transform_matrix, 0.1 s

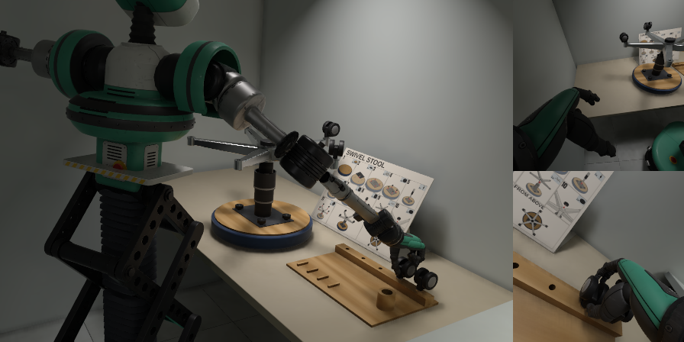R 392 -657 72, 21 -11 -97, 84 -49 23, 49, tips 15 15 124, 24 78 126, 6 79 125, -10 41 66, -22 39 59. L 372 521 375, -15 -46 -88, -95 30 1, 93, tips 15 7 124, 24 -101 125, 6 -101 125, -10 -40 66, -21 -39 59. Base. Camera -1068 -913 761, 85 44 -29, 47 -88 5
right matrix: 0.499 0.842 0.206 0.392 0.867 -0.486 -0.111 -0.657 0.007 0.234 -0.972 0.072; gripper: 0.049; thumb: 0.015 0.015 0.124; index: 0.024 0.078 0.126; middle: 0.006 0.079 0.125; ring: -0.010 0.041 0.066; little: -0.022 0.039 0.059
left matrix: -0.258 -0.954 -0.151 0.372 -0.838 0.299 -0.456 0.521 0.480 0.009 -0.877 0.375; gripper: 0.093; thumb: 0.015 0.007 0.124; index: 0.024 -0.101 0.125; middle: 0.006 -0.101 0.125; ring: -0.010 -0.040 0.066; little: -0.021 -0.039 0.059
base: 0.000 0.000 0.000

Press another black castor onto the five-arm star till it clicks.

right gripper: 0.032; thumb: 0.015 0.023 0.124; index: 0.023 0.071 0.125; middle: 0.006 0.071 0.125; little: -0.021 0.039 0.059
left thumb: 0.015 0.008 0.125; middle: 0.007 -0.102 0.125; ring: -0.010 -0.040 0.065
